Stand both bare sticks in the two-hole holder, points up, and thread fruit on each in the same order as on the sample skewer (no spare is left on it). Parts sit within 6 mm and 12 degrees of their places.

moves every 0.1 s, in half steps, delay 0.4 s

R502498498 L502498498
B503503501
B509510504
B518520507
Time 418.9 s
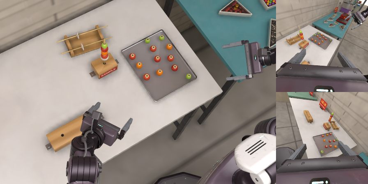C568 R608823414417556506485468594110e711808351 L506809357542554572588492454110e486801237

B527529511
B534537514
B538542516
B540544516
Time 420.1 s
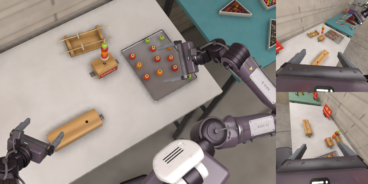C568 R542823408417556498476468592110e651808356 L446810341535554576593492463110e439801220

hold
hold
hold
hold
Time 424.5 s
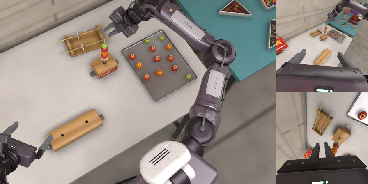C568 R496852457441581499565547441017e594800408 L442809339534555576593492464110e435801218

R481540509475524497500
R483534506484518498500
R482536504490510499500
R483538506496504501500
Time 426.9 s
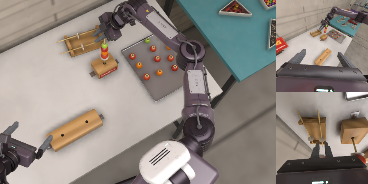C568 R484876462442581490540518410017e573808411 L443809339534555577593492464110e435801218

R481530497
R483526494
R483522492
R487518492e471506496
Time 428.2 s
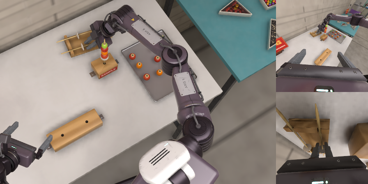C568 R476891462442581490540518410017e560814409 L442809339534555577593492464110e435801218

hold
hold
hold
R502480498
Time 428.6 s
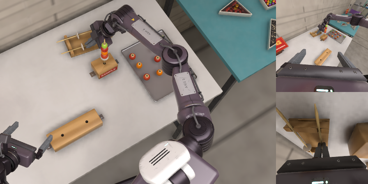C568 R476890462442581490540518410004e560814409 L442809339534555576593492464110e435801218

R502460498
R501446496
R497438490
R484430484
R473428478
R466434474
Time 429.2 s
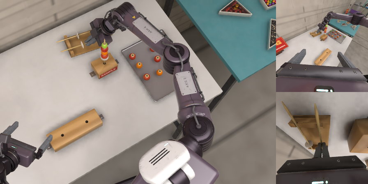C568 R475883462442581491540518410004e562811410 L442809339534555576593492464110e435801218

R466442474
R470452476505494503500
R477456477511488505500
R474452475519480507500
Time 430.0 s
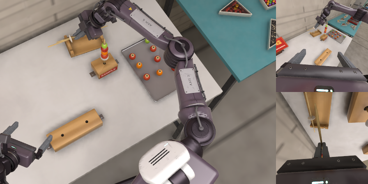C568 R463858454440580492547527416004e562802410 L442809339534555576593492464110e435801218

R464446461532466512500
R466450460532466512500
R470452458532466512500e498480498
R472454455534464513500
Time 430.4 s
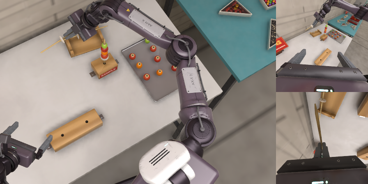C568 R454844445435576495563550441004e564798410 L442809339534555577593492464110e435801218

R473456453534464513500
R475460453532466512500
R477462453532466512500
R479466450532466512500
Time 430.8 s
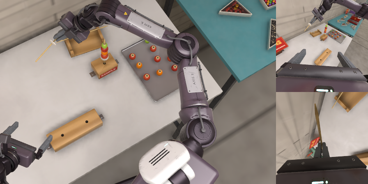C568 R447835437430571495569566470004e565794410 L442809339534555576593492464110e435801218

R481470450532466512500
R483472450530468512500
R487476451528470510500
R496486468517482506500
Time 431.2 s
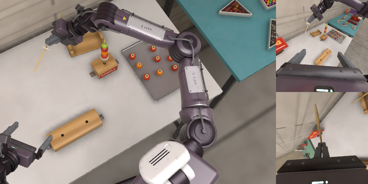C568 R441827427425566494566575506004e565792410 L442809339534555577593492464110e435801218

hold
R502498500
hold
hold
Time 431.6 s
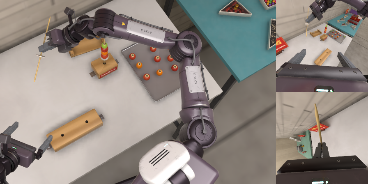C568 R438823417423563491557575534004e565791410 L442809339534554577593492464110e435801218

hold
hold
R504498499
hold
hold
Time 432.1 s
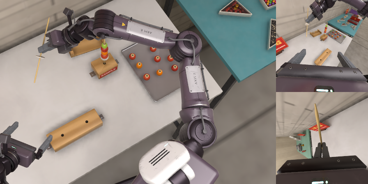C568 R438823418423563490557575534004e565791410 L442809339534554577593492464110e435801218

hold
R497492476513486504500
R494486454526474511500
R495486446530470512500
R499488446528470510500
R500492445527470508500
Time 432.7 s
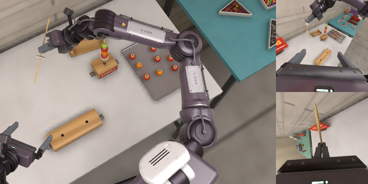C568 R438822416422562489554574539004e566791410 L442809339534555576593492464110e435801218

R502496445528470510500e502494500
R506500445528470510500e504492499
R508504444528470510500
R512508442528470510500
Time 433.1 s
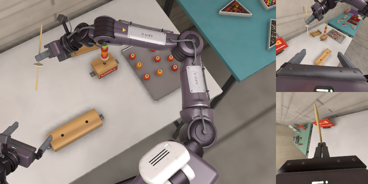C568 R437820405421559485539568563004e567790410 L442809339534554577593492464110e435801218

R514512442528470510500
R516516441528470510500
R520520443530470510500
R525524444530470510500
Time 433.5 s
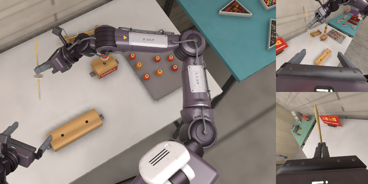C568 R437820393420557480517554583004e569789410 L442809339534554577593492464110e435801218

R527528444528470510500
R527530444526470511500
R529534446525470509500
R531538449525474509500
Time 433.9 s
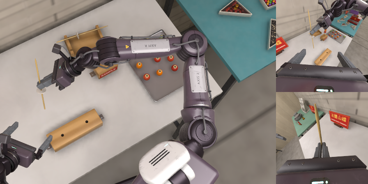C568 R442826379422556473490531595004e571790410 L442809339534554577593492464110e435801218

R530540453521478509500e504504499
R527536462515482506500
R524532470511488505500
R526542470506494501500
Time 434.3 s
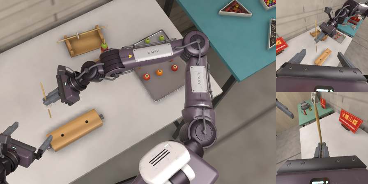C568 R447832368424556468469512594004e573792411 L442809339534554577593492464110e435801218

R528548468
R521540475
R512528486
R507514495
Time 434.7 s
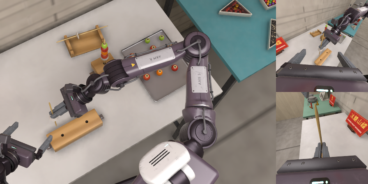C568 R453842359425557466458500591004e575794411 L442809339534554577593492464110e435801218

hold
hold
R502502500
R502506498
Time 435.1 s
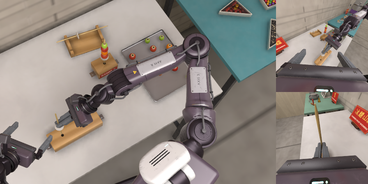C568 R456849356426557466458500591004e575797411 L442809339534554577593492464110e435801218

R502508498
R502510498
R502510498
R504510499
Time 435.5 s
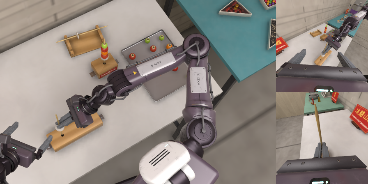C568 R456850355426557465458500591004e575797411 L442809339534554577593492464110e435801218

R504510499
R502510500
R502510500
R502510498
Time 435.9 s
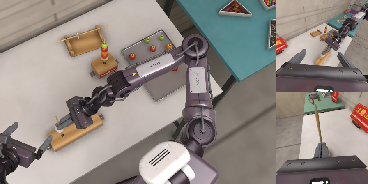C568 R456853355426557465458500591004e575798411 L442809339534554577593492464110e435801218

R504510497
R504510497
R504510497
R502510498
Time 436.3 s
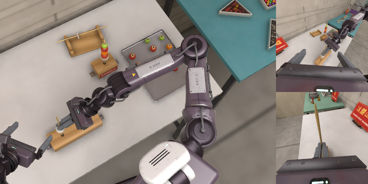C568 R456855356425557466458500591004e575799411 L442809339534554577593492464110e435801218

R502510498
R504510497
R504510497
R504512497
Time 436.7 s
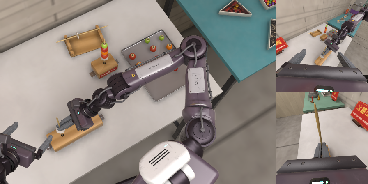C568 R456857356425557466458499591004e574800411 L442809339534554577593492464110e435801218

R504512497
R502510498
R502510498
R504510497
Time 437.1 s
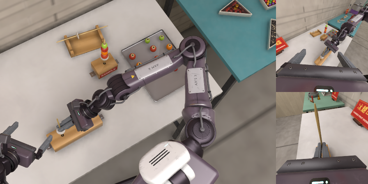C568 R456860355425557466458499591004e574802411 L442809339534554577593492464110e435801218

R504510497
R504510497
R504508497
hold
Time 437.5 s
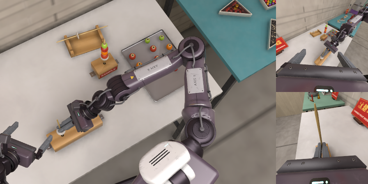C568 R456862356425557466458499591004e574803411 L442809339534555577593492464110e435801218

hold
R502498500500500500500
hold
hold
hold
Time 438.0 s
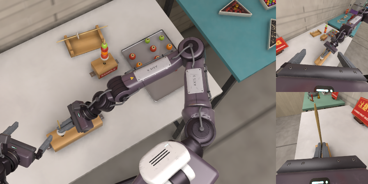C568 R456863356425557466458499591004e574803411 L442809339534554577593492464110e435801218

R502498500500500500527
hold
hold
hold
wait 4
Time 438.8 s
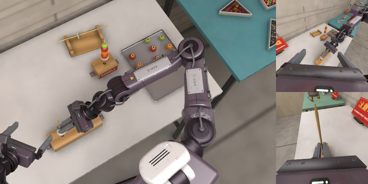C568 R456863356425557466458499591022e574803411 L442809339534554577593492464110e435801218

R519496505498500498500
R538494513
R553492521
R562492526
R556496525496504501500
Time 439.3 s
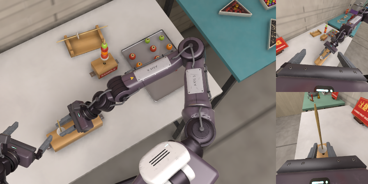C568 R457863356426557466458500591031e575803411 L442809339534554577593492464110e435801218

R545502520490510499500
R547506522483518496500
R554508527477524495500
R561508532469530496500
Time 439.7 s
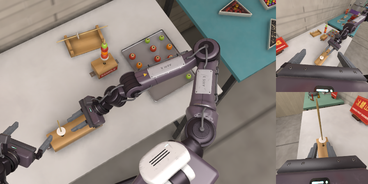C568 R469862361425557466459501591031e590803409 L443809339534554577593492464110e435801218

R564510536465534497500
R562512538465534495500
R558510538465534495500
R552510539465536495500
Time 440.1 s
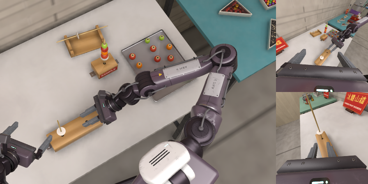C568 R481864367421553470477519595031e607804404 L442809339534554577593492464110e435801218

R548510538465536495500
R546510540465536495500
R544510542465536495487e535496465
R540510543465536495500e530500468
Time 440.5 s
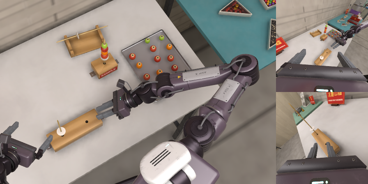C568 R495866377415549480507548587031e622802394 L442809339534554577593492464110e435801218

R539510545465536495500e526498470
R537510545465536493500
R535510548465534495500
R531508548467534495500
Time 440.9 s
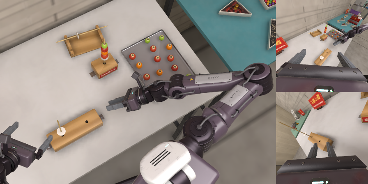C568 R503869386413548489528567569031e631800385 L442809339534555576593492464110e435801218

R529510550467536495500
R525508551467536495500
R521508552467534495500
R517506552467534495500e500510500
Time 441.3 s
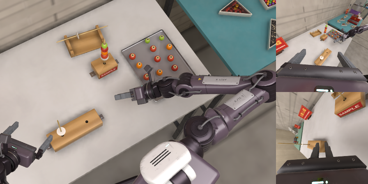C568 R511871397414550500546580538018e635799379 L442809339534555576593492464110e435801218

R513506553467532495500e495512505
R509506553469532496500
R505506554469532496500
R501504554469530494500
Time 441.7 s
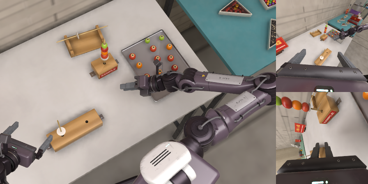C568 R516873410418556510556583498018e636799378 L442809339534555576593492464110e435801218

R498504555471530494500
R492504556471532494500
R488502556471530496500
R483500555471528496500
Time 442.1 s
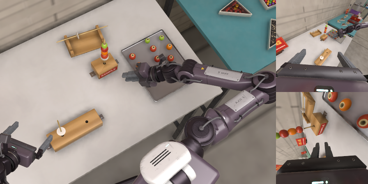C568 R517875421422561514555578469018e634801381 L443809339534555577593492464110e435801218

R479500553473528496500
R475500552475528495500
R473500550477524495500
R474498544484516498500
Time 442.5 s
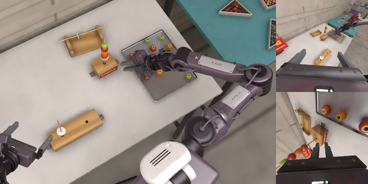C568 R514876434428567517547565440018e627802389 L442809339534555576593492464110e435801218

R475498538492510499500
R464496545496506499500
R447494558
R432498566e411498545
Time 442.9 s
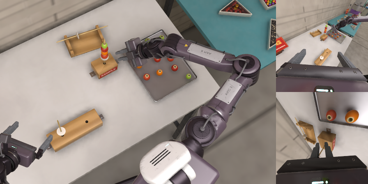C568 R508876446432572517536553423018e618802397 L442809339534555576593492464110e435801218

R423498571502500500500e398494538
R422498563
R430500550
R452504531
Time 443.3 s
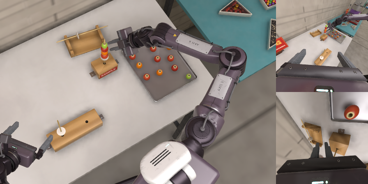C568 R495876461433573517535550421018e603802405 L443809339534555577593492464110e435801218

R472504514
R488502504
hold
hold
